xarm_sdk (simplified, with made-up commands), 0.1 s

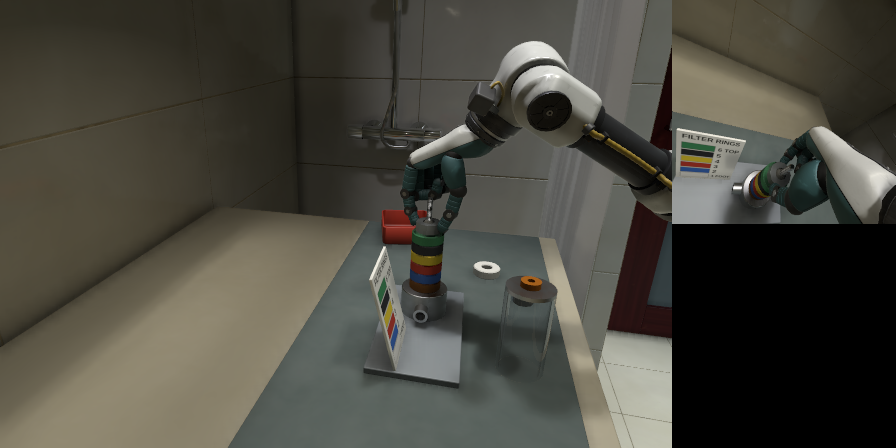R 577 -293 164, 7 9 -99, 78 -63 0, 16, tips 16 25 124, 15 68 125, 6 44 68, -10 40 60, -21 40 54. Base. Camera 718 346 410, -2 -93 -37, -100 2 -1
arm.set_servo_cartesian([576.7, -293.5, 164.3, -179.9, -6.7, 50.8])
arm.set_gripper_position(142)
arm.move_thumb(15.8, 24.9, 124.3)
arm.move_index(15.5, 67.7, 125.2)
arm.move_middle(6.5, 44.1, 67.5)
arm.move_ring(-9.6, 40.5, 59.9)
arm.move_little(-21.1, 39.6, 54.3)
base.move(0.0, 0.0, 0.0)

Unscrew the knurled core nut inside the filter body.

arm.set_servo_cartesian([576.7, -293.7, 164.3, -179.8, -6.7, 77.8])
arm.set_gripper_position(11)
arm.move_thumb(15.8, 34.5, 122.2)
arm.move_index(16.2, 55.3, 122.3)
arm.move_middle(6.5, 44.1, 64.5)
arm.move_ring(-9.6, 41.5, 56.9)
arm.move_little(-21.1, 40.6, 52.3)
base.move(-0.1, 0.0, 0.0)
